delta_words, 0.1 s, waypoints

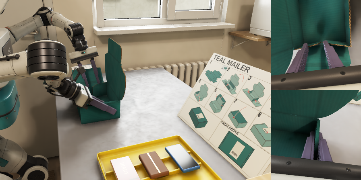R -94 458 863, 77 59 26, 34 -2 -94, 9. L -206 419 1073, 27 95 -13, -91 20 -35, 44. Base. Camera 500, 0 39 92, 100 0 0

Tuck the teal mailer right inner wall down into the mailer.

R right 4 down 3 near 5 tipnear 1 open 4 L left 1 down 11 away 1 tipleft 1 open 1 B500500500
